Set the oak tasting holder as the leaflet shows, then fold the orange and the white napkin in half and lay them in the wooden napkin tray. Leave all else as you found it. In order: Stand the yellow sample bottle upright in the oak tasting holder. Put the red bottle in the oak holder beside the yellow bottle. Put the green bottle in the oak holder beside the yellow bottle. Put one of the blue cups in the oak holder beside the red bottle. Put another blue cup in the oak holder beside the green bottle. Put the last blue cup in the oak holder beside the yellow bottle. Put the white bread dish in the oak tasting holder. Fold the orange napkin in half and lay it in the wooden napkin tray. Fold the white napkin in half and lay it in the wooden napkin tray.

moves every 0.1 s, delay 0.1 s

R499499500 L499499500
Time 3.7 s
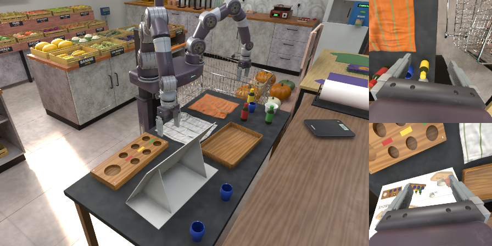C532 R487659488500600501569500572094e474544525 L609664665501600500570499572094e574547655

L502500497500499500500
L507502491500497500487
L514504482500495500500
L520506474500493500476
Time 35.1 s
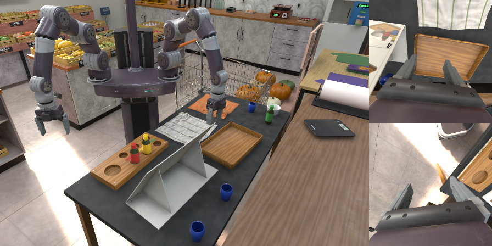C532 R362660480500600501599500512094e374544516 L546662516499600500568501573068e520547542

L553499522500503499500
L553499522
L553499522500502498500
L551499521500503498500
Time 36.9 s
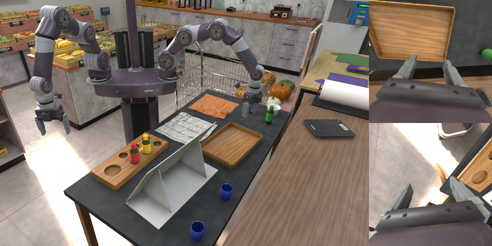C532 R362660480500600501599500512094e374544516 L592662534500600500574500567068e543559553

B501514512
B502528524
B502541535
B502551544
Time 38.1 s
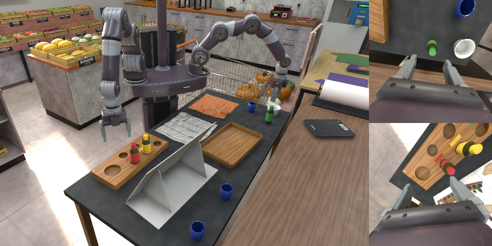C532 R432659472499600501593501537094e434544510 L642662582500600500555500583068e588559588

hold
hold
hold
hold
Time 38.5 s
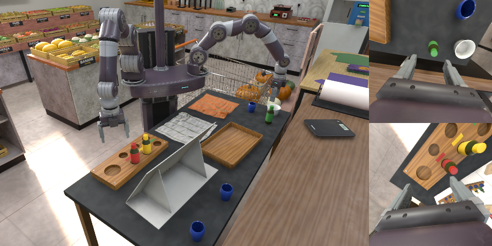C532 R430660472500600501593500537094e434544510 L640662581500600500555499583068e589559587

hold
hold
hold
L498504502
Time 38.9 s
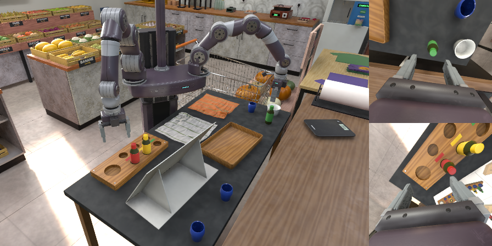C532 R431659472500600501593500537094e434544510 L641662581500600500555500583068e589559587

L499511503
L499513503
L499512502
L499507501
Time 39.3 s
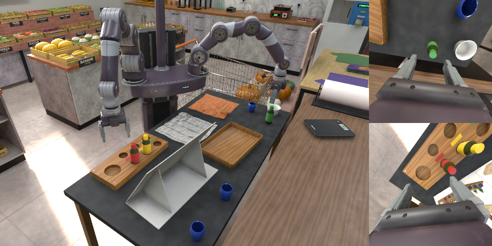C532 R431659472500600501593500537094e434544510 L640666582500600500555500583068e590562588

hold
hold
hold
hold
L500507503499500500500
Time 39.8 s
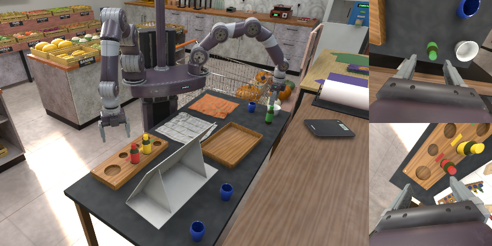C532 R431659472500600501593500537094e434544510 L640668582500600500555500583068e591563588

L501516505
L500528505
L500536503
L499538501
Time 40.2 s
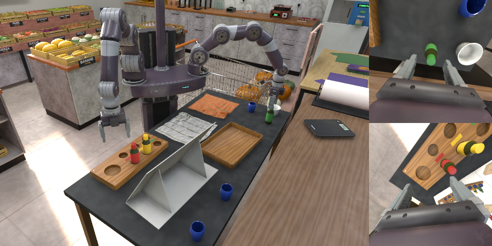C532 R431659472500600501593500537094e434544510 L641677583500600500555501583068e593568588

L499535501
L499527501
L499517500
L499507500
